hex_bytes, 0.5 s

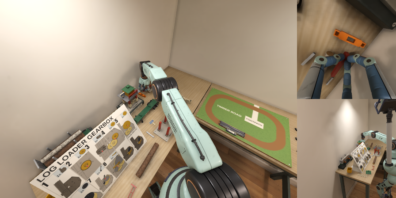R -40 687 735, -7 99 12, -77 -13 63, 7, tips 0 -14 145, 7 7 143, -7 7 143. Base. Camera 719, 0 74 67, 100 0 0

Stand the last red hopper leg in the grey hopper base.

7E476864E800800800FFF800800800800800800800800800800800800
